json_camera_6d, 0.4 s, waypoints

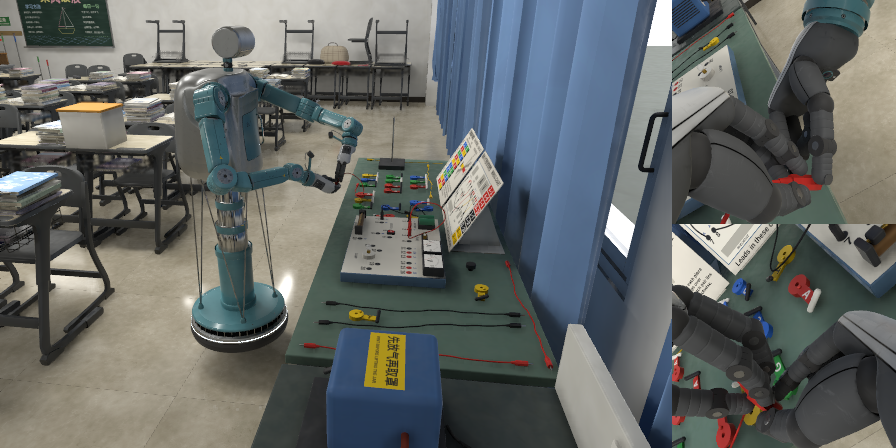R -2 -171 2032, 42 -15 89, 71 67 -22, 4, tips 15 34 125, 16 61 125, 6 44 66. L 13 -190 2031, -18 89 42, 6 -41 91, 6, tips 15 -36 124, 24 -56 125, 6 -57 125. Base. Camera 759, 0 -92 -39
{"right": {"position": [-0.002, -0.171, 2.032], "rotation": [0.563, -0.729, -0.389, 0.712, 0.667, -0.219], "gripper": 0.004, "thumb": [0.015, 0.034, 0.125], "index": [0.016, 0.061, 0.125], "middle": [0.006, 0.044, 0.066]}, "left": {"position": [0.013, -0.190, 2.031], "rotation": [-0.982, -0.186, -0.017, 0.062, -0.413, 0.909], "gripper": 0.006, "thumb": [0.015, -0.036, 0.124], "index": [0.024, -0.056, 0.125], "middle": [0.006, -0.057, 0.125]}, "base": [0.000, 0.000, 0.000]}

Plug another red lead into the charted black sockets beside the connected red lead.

{"right": {"position": [-0.002, -0.171, 2.032], "rotation": [0.563, -0.728, -0.390, 0.711, 0.668, -0.219], "gripper": 0.019, "thumb": [0.015, 0.023, 0.125], "index": [0.015, 0.070, 0.125], "middle": [0.006, 0.045, 0.071]}, "left": {"position": [0.013, -0.190, 2.031], "rotation": [-0.982, -0.186, -0.017, 0.062, -0.413, 0.909], "gripper": 0.000, "thumb": [0.016, -0.043, 0.123], "index": [0.023, -0.051, 0.124], "middle": [0.006, -0.054, 0.123]}, "base": [0.000, 0.000, 0.000]}
